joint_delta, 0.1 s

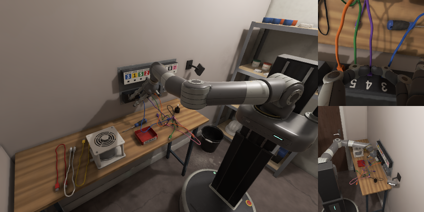R joints 23 91 -83 90 -60 -69 80, 278 -678 986, -3 -43 -90, 100 4 -5, 2, tips 0 -15 156, 30 125 157, 0 10 159, -30 126 155. Torso joints 911. Base. Camera 845 128 1562, -55 -63 -55, -78 62 7

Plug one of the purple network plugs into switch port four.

R522506501464496506510498t500503500i500502498m500496498r500501500 B500500500
